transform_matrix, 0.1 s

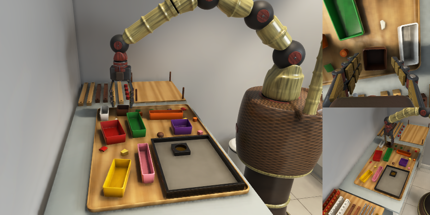R 766 95 923, 0 0 -100, 98 19 0, 72. Base. Camera 422 1164 1379, 13 -91 -39, -99 -15 3
matrix: -0.191 0.982 -0.004 0.766 0.982 0.191 -0.004 0.095 -0.003 -0.004 -1.000 0.923; gripper: 0.072
base: 0.000 0.000 0.000

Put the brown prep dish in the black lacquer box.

matrix: -0.192 0.981 -0.002 0.766 0.981 0.192 -0.004 0.096 -0.004 -0.003 -1.000 0.914
